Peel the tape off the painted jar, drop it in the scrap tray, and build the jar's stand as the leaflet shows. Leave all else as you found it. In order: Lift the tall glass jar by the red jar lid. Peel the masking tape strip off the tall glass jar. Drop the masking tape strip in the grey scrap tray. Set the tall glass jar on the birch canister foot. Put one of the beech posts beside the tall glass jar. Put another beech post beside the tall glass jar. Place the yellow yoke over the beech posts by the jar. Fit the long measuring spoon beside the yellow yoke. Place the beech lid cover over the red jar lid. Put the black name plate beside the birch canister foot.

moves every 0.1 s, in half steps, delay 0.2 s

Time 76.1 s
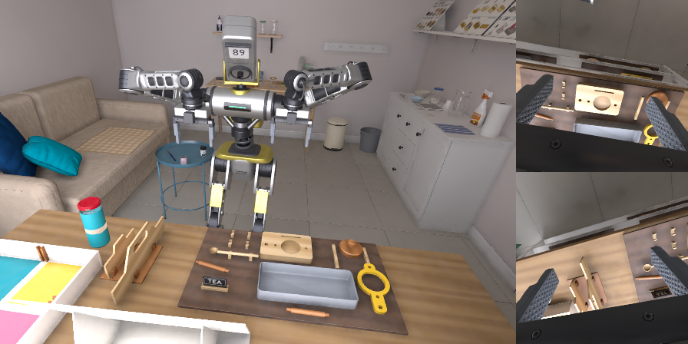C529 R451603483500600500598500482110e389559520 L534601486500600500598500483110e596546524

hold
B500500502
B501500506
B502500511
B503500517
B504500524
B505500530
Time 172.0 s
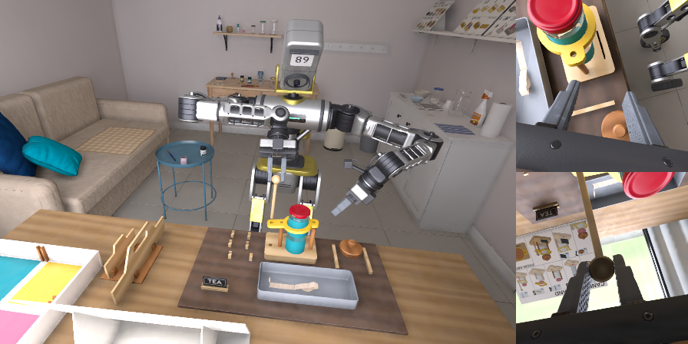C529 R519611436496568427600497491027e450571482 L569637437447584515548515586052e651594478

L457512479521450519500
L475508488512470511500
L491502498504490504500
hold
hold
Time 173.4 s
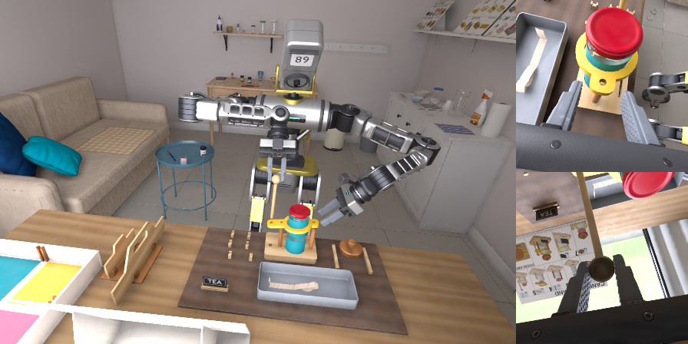C529 R519611436495568427600497491027e450571482 L556643433431573505509502600046e650599477

R500500500 L487514502
hold
hold
hold
L500500500500500500460
L500500500500500500460
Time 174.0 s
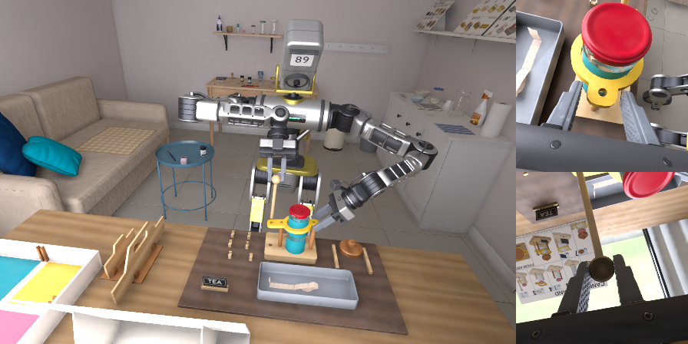C529 R519611436496568427600497491027e450571482 L552647433431573505509502600046e647602475

L500500500500500500466
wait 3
L500498500503500500500
L501496499
L503496497503502500500
L503498500501502501500
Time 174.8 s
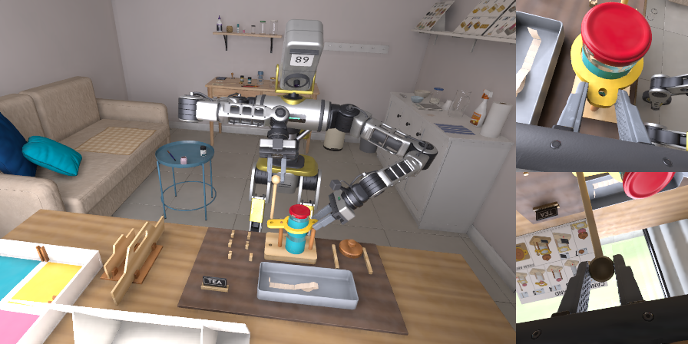C529 R519611436496568427600497491027e450571482 L552647434431573505509501600033e647602475

L503500500500500503500
L500504500502500504500
L500506500502500504500
L500508500500500506500
L500508500500500506500
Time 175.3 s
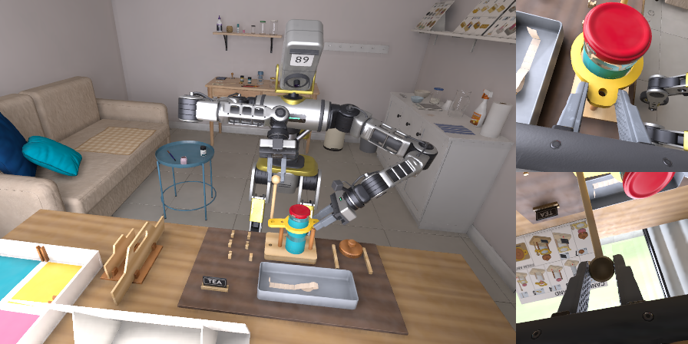C529 R519611436496568427600497491027e450571482 L553647433430571507510500599033e647602475

L500508500500500508500
L500508500500500508500
L501508499500498508500
L500506500
L500506500502500504500
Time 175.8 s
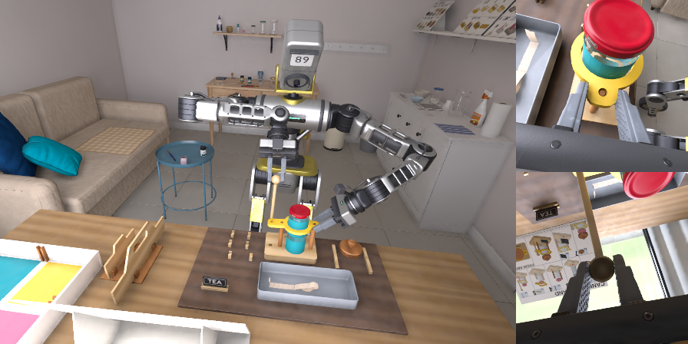C529 R519611436496568427600497491027e450571482 L553649433426567508510500599033e647604476

hold
hold
hold
R500502497494500497500
R500502497488500495500
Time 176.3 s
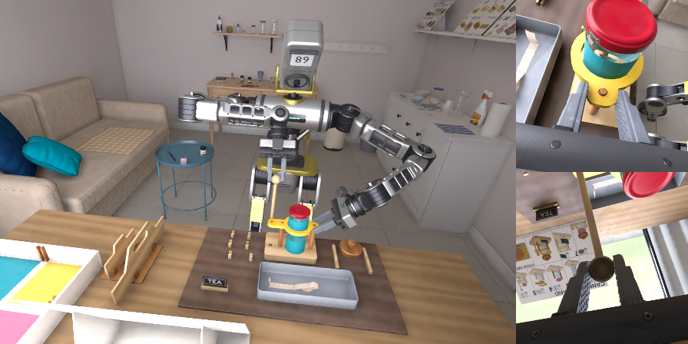C529 R519611436496568427600497491027e450571482 L553650433424564508510500600033e648605477

R499502499490500496500
hold
hold
hold
R500502500
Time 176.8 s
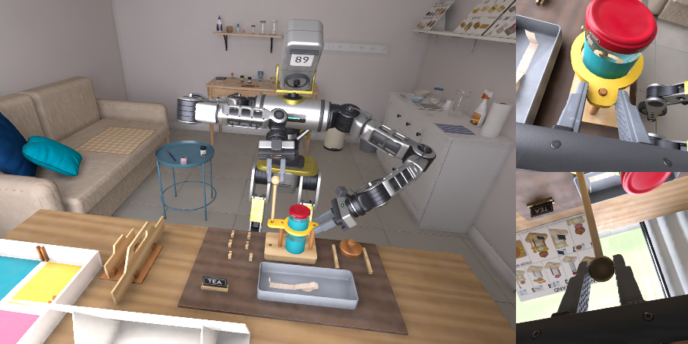C529 R519611435497564423599494492027e449572483 L553650433424564508510500600033e648605477

R500504500
R501506501499500501500
R501506501
R500506500
R500508500
R500510500
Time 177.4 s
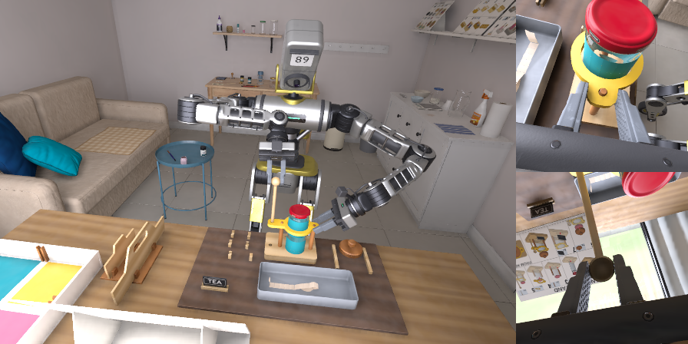C529 R519612436497563423600495492027e449572482 L553650433424564508510500600033e648605477

R500510500
R500508500
hold
hold
hold
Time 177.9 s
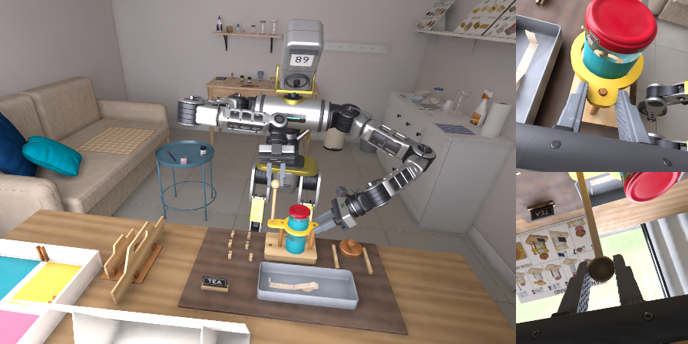C529 R519615436497563423600495492027e449574482 L553650433424564508510500600033e648605477

R500522500
R500544500
R500554500
R500554500
R500554500
R500552500
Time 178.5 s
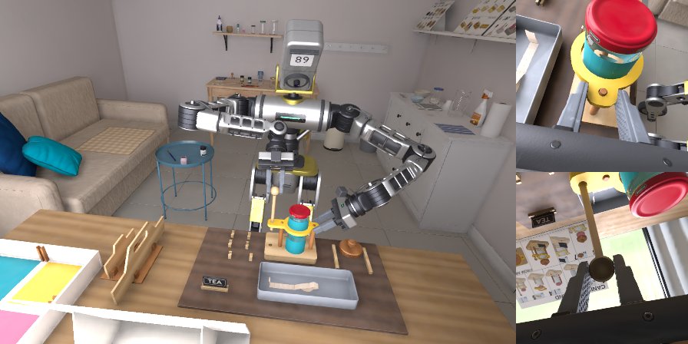C529 R519622435496563423600495491027e450578481 L553650433424564508510500600033e648605477

R500546500
R500538500
R500522500501500499500
R500508500
hold
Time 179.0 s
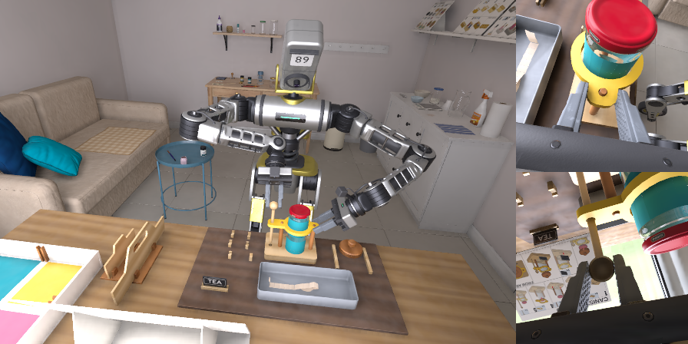C529 R519635435497563423600495492027e451585480 L553650433424564508510500600033e648605477

hold
L500500500500500500517
R500502500
R500506500
R500508500
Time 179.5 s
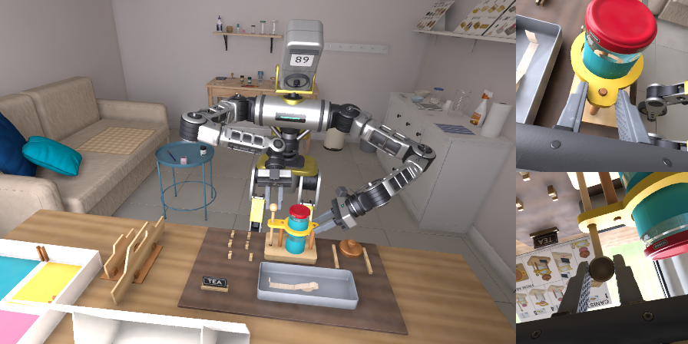C529 R519636435497564423599495491027e450586480 L553650433424564508510500600047e648605477

R500508500
R500510500
R500512500
R500510500
R500510500
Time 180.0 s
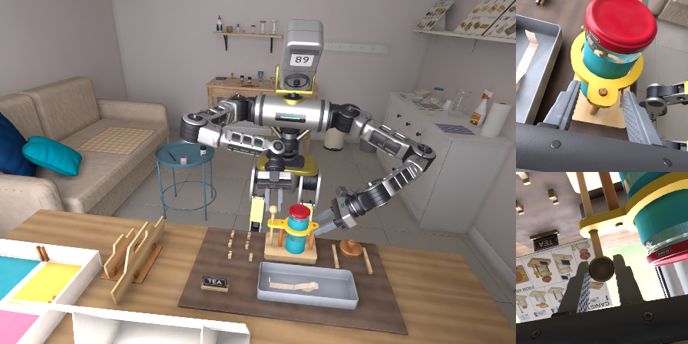C529 R519639435497564423599495491027e451587480 L553650433424564508510500600050e648605477

R500510500
R500510500
hold
hold
R501502501500500500514
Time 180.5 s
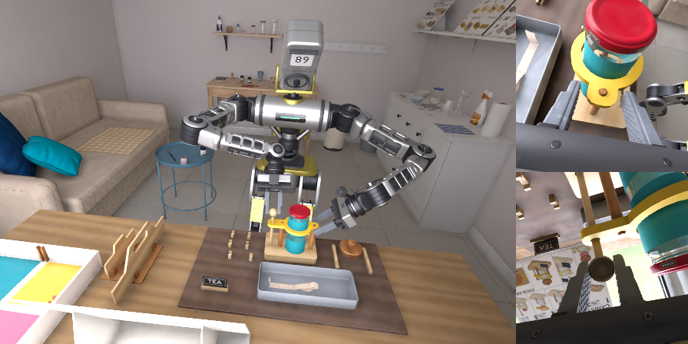C529 R519641435497563423599495491027e451588480 L553650433424564508510500600050e648605477

hold
R500498500
R499494504 L506496500
R500482521 L521482498
R495466536501502499500 L542472498498500496500
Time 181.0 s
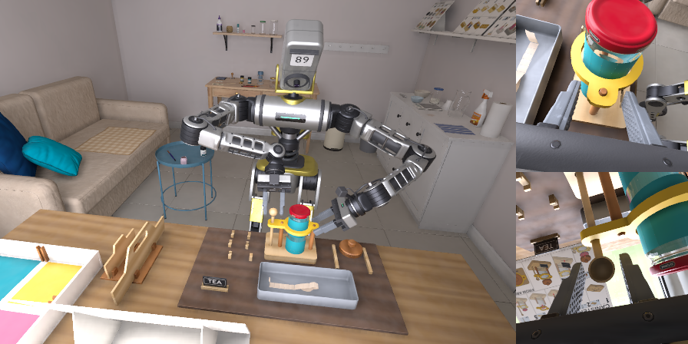C529 R519641436497563423599495491041e451589480 L553650433424564508510500600050e648605477

R468448533508506497500 L565486505494504473500
R436440517515510495500 L581510512493506448500
R414440503520514493500 L587528514491506432500
R406444496521516492500 L590538517488506427500e500470494
R402448498522518490500 L591538516488506427500e492476488
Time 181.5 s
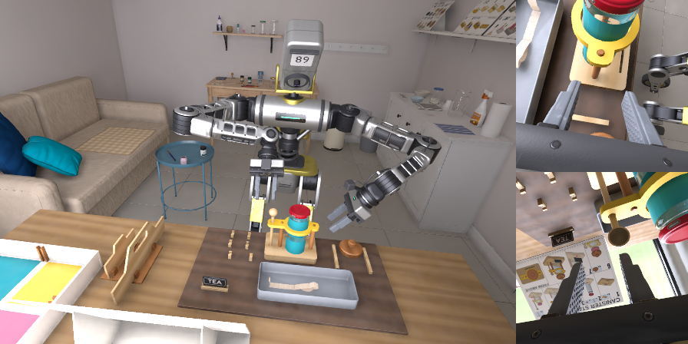C529 R510629442495569428599493486041e444582484 L568649435442582507512501599050e652599480

R398456505526520489500 L587536514490506428500e488486484
R397464518529520489500 L564538510492504447500e489494485
R395472529531522487500 L538538505494502468500e491504489
R397486544533524487500 L516526504498502485500
R402498557533524487500
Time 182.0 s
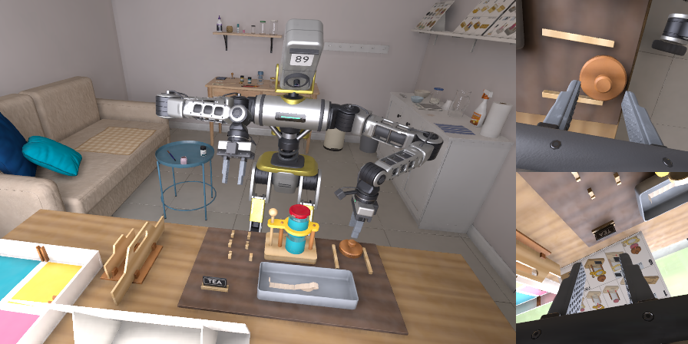C529 R483617444492585447594489467041e425575503 L589659438496600500518501598050e651594478

R413516572533524487500
R425528583533524487500
R439540585531522490500
R452544583527518492500
R465538568522514493500
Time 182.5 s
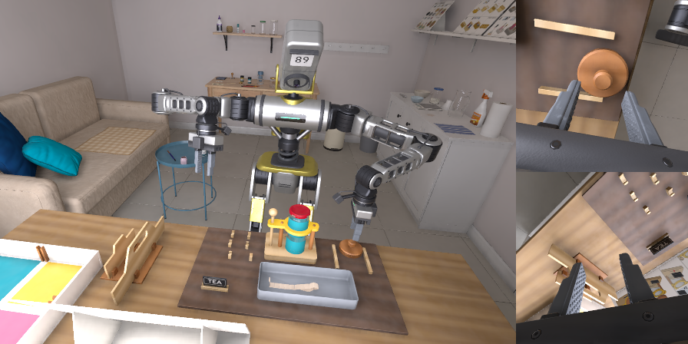C529 R460620462495597477583491444041e414579524 L590661438500600499518501598050e650595477

R475528551515512495500
R489516527508506497500
hold
hold
hold
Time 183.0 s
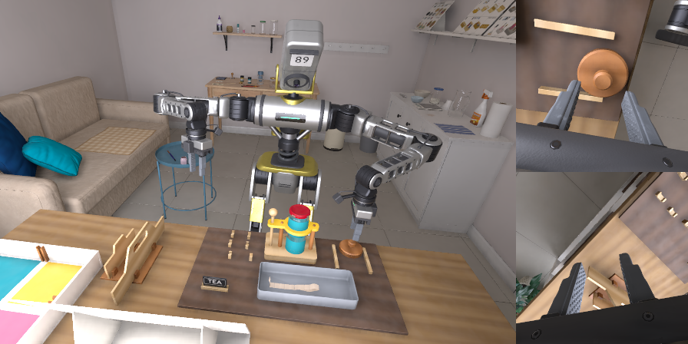C529 R453627476499600491576495435041e411583538 L590661439500600499518501598050e650595477

hold
hold
hold
hold
hold
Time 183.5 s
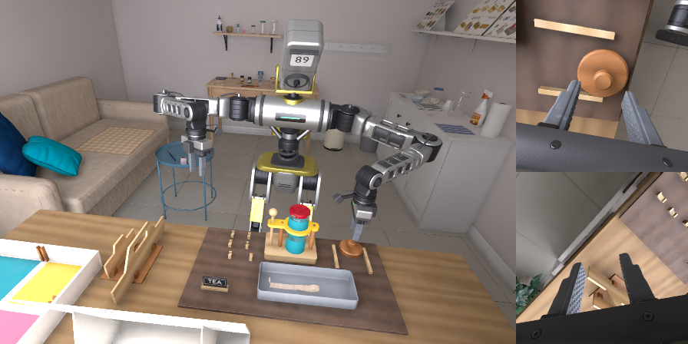C529 R453627475498600491576495435041e411583538 L590661438500600499518501598050e650595477

hold
hold
hold
hold
hold
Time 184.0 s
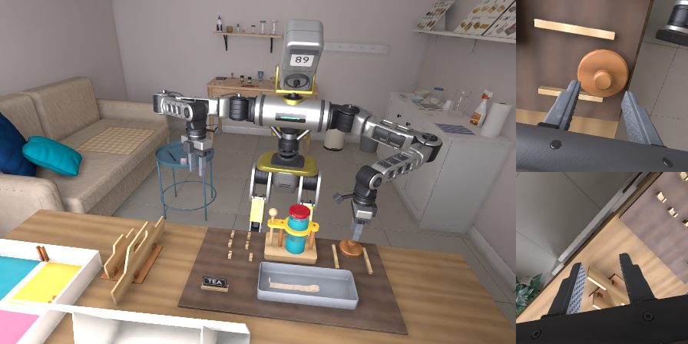C529 R453627475498600491576495435041e411583538 L590661438500600499518501598050e650595477

L501530501501500499492
L504558501
L503564503
L500548500
L499528501
hold
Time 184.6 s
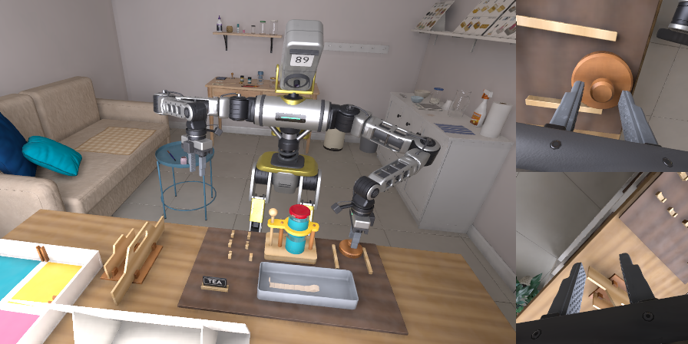C529 R453627475498600491576495435041e411583538 L590671439500600500518500598042e649599477

hold
hold
L501500499500500500460
L501500499500500500460
L500500500500500500474
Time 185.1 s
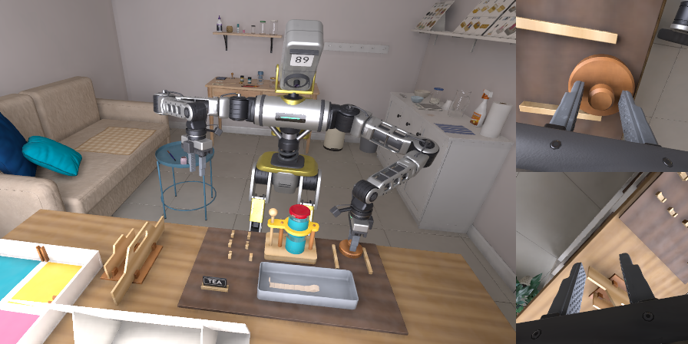C529 R453627475498600491576495435041e411583538 L590674439500600500518500598039e649600477

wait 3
L499464499
L496426499
L484404499500498500500
L472402499
L463400496e482462475
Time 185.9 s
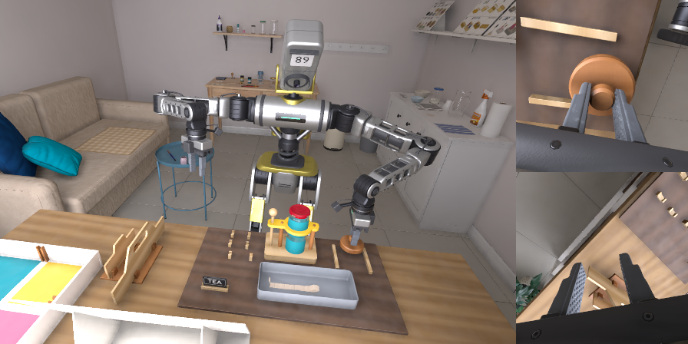C529 R453627475498600491576495435041e411583538 L590666439500600500518500598026e650597477

L457400496500498500500e473464470
L455402496e467468468
Re501498499 L452406497501498499500e460466464
L445408496500496500500e453462463
L436412493
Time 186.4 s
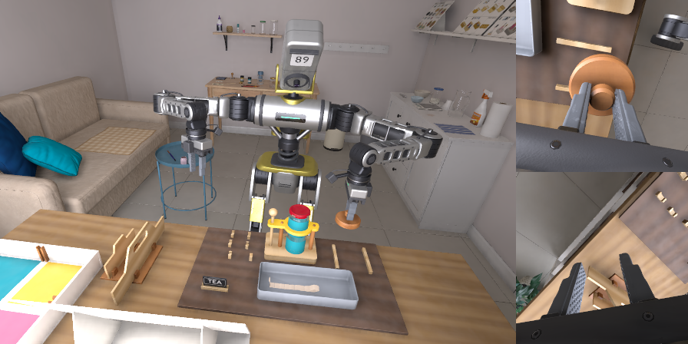C529 R453627475498600491576495435041e411583538 L580639438500600499517500599026e644589471

L427422494501496501500
L418436493
L408462492500496500500
L402490492500494500500
L408520492499496501500
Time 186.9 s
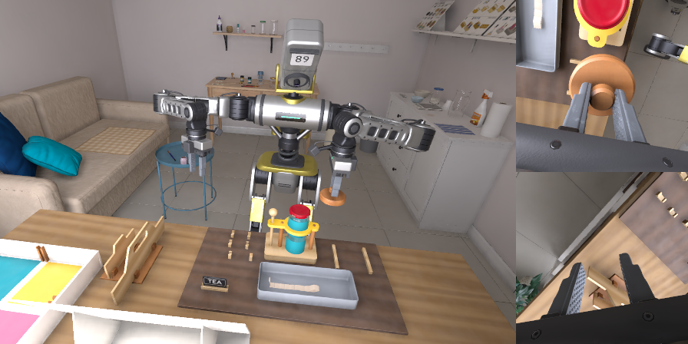C529 R453627475498600491576496435041e411583538 L562617436500600501514499599026e628579460

L420542492499496501500
L450552495
L479548497
R500500500 L496528499
hold
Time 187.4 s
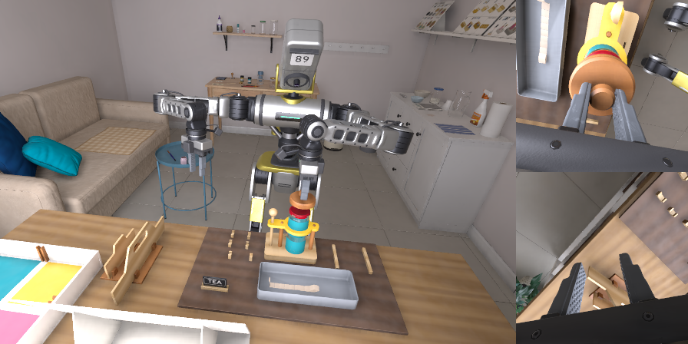C529 R452627475498600491576496435041e411583538 L541623434501600500510500600026e609580453

hold
L500500500
hold
L501504501
L502508504
L503510503
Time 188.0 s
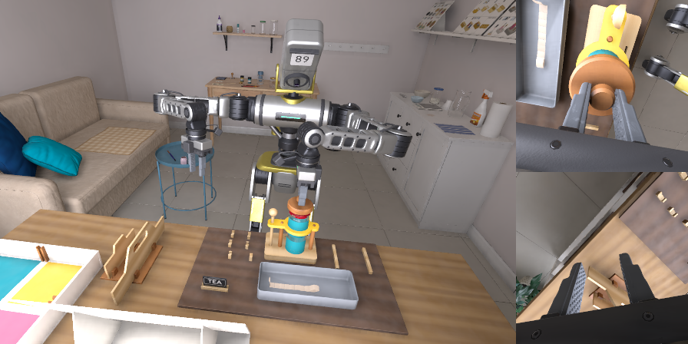C529 R452627475498600491576495435041e411583538 L540627434500600500510500600026e609582453

L501510501
L500510500
L500510500
L500510500
L500512500
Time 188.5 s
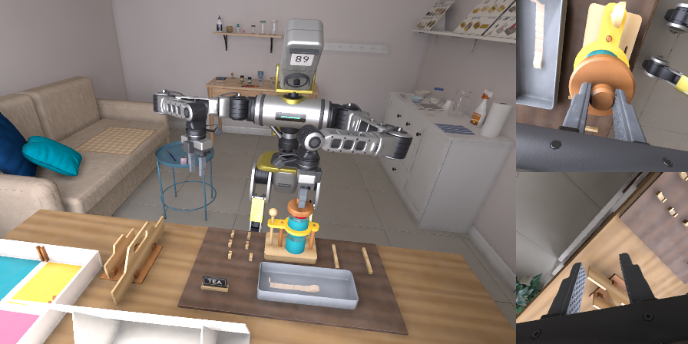C529 R452627475498600491576495435041e411583538 L540629434500600500510500600026e609583453

L500512500
L500510500
L500508500
hold
L500500500
hold
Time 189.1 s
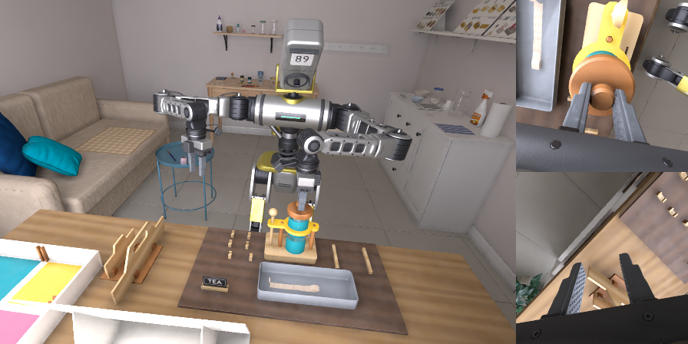C529 R452627475498600491576495435041e411583538 L540632434500600500510500600026e610585453

hold
hold
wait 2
R511516467494492503540 L500500500500500500518
R522530434486484506540
R530540414483480509525
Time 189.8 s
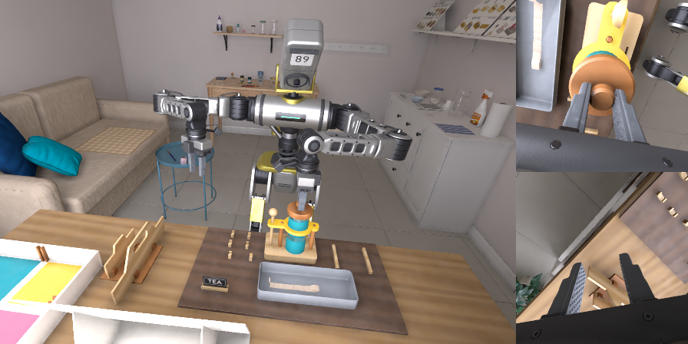C529 R453628475498600491577495436044e411583538 L540631435500600500510500600026e610585453

R531544407482480511500 L500494500
R534546401481478509500 L500474500
R534546401479478511500 L507456501
R534544401479478511500e531512431 L537456510
R535544399479476511500e534512433 L572470516497502500500e529492507
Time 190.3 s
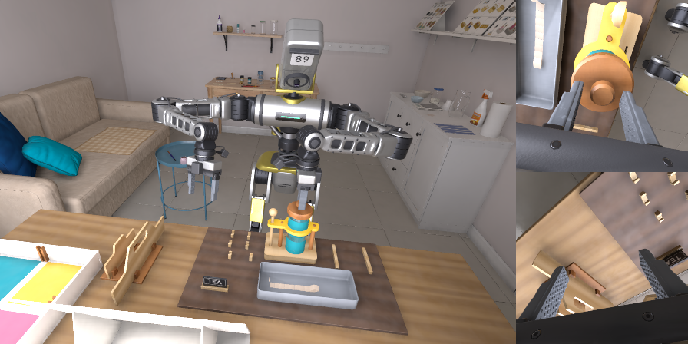C529 R461639451493597475588494452084e415585520 L540628434500600500510500600044e610584453

R535542399479476511500 L596490520494504500500e593500531
R535544402481478509500 L606506523496504502500
R535544402481478509500 L609508526497504500500
R535542399479478511500 L606508523497504500500
R532542405479478511500 L606510523497504500500
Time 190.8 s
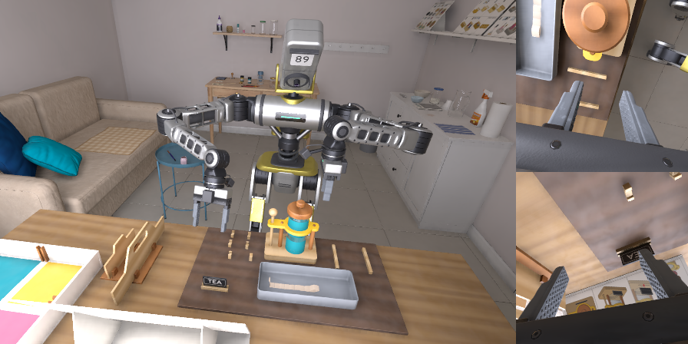C529 R470651424492590457596496472084e425590502 L562623440500600497512503599044e628582460

R530538414482480508500 L606510523497504500500
R518536435487486505500 L602510525497504500500
R509534457 L593508523496504499500
R503520479496498502500 L576506518496504499500
L556504513
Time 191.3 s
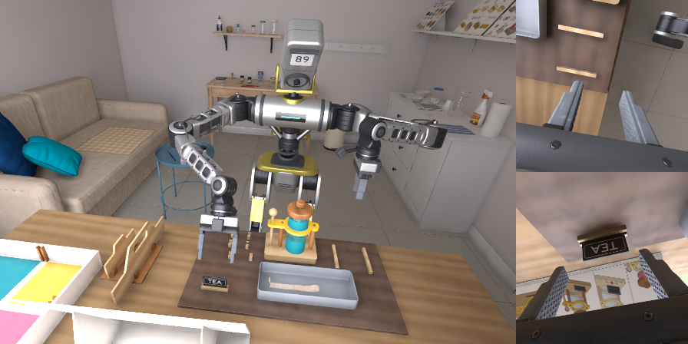C529 R477661403493582444599500488084e437597489 L590626446498600493516507598044e652585479

R499500499 L530504506
hold
L500500500
hold
hold
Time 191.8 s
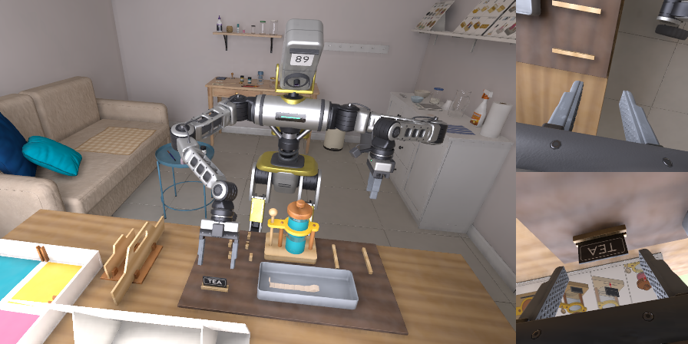C529 R477663401493582443599500489084e439599488 L600627448499600492517509598044e660586491

hold
R498524485
R496548469
R497552468
R497538473
R499522486
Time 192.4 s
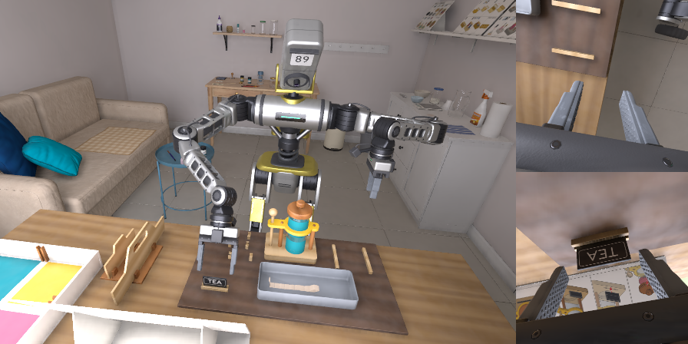C529 R477668398493582443599500488084e443601486 L600627448499600492517508598044e660586491

hold
hold
hold
R500500500500500500460
R500500500500500500460
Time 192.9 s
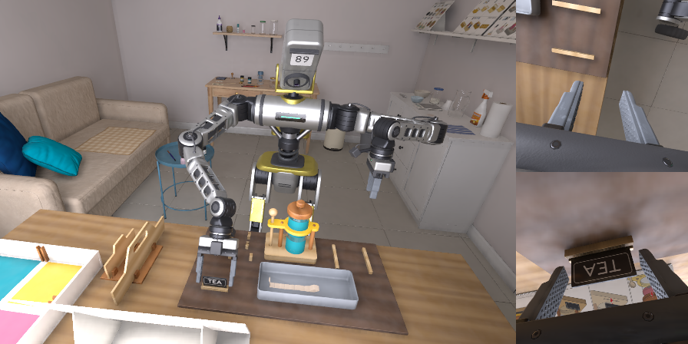C529 R477673394493582443599500489084e446604485 L600627448499600492517508598044e660586491

R500500500500500500460
R500500500500500500490
R500500500501500499490
R500500500501500499490
R500500500500500500500
hold
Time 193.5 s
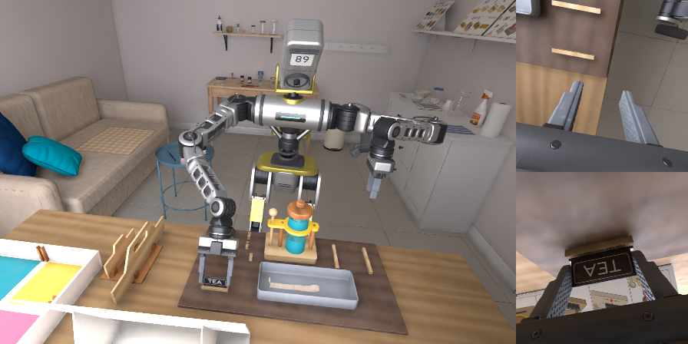C529 R477674394494582443599500489069e446604485 L600627448499600492517508598044e660586491

R500500500
hold
hold
R503464506
R508430518
R519424550499500499500
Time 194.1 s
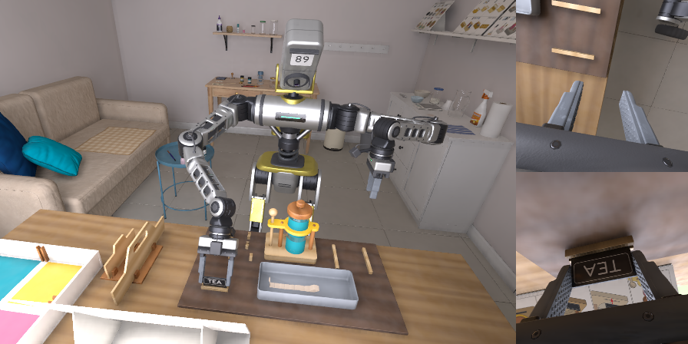C529 R477673394493582443599500489069e446604485 L600627448499600492517508598044e660586491

R532440578 L500500500
R537448590497500500500
R538450592
R538452594499500499500
R538452594499500499500e476474521
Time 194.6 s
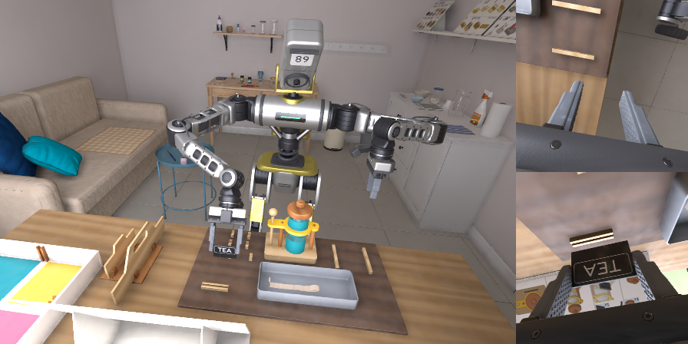C529 R484655411494581441599499489069e436596490 L600627448499600492517508598044e660586491

R541452594497500500500
R545456593
R554464589497500500500
R563476585
R577494576497500500500
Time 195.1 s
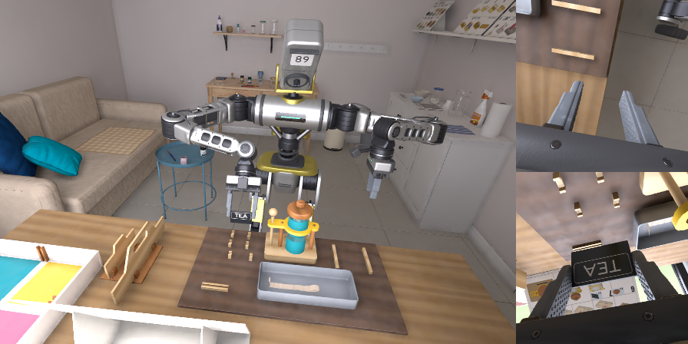C529 R495643436494579439599499489069e431590495 L600627448499600492517508598044e660586491

R589510565497500500500
R596528552496500499500
R598538541
R599544531496498499500e616514446
R600544526496498499500e628482451
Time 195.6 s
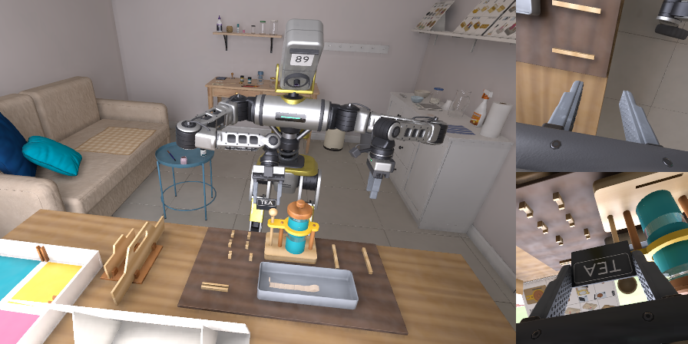C529 R517644454495577436599498489069e446594483 L600627448499600492517508598044e660586491

R601530519494498500500e630468461
R597514512493498499500e624472477
R568512491489498498500e587476490
R531522469486498498500e542492498
R497544456489498498500e500510500
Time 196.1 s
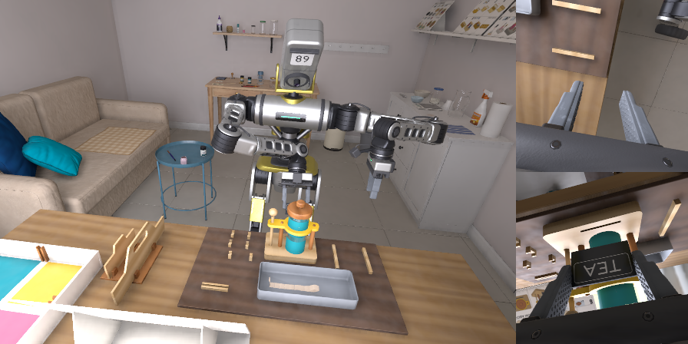C529 R543652459496573432599497490069e479592472 L600627448499600492517508598044e660586491

R475560456491498498500
R475552459
R487534467
R496518480
hold
